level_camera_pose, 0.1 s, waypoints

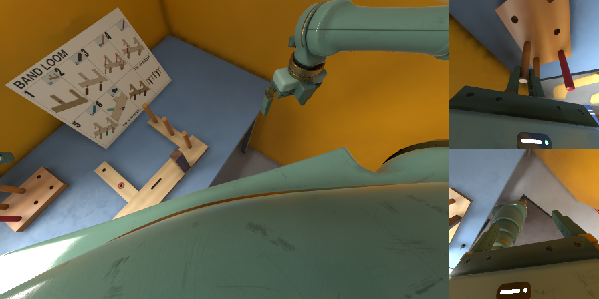R 178 398 307, 1 100 -1, 95 0 31, 110. L -684 510 95, -41 90 -14, 30 -1 -95, 17. Base. Camera 629, 2 92 39, 100 -2 0
R545599327501600499595500531110 L329628274459590486530499405017 B500500500

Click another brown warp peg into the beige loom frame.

R545599327500600498595500531110 L329626274459590488530500405000
